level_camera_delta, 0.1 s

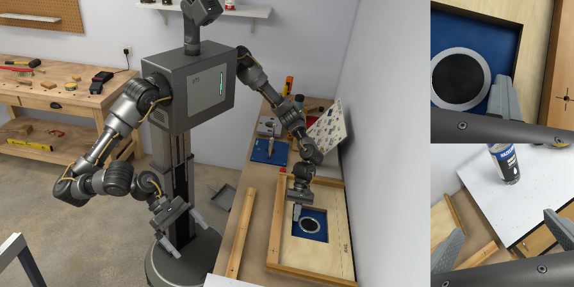R -53 758 608, 68 57 -46, -63 13 -77, 110. L 375 1031 947, -13 85 -51, -97 0 25, 0. Base. Camera 1064, 1 56 83, 100 -2 0

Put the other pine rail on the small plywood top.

R500500500 L498500500500500500501 B500500500
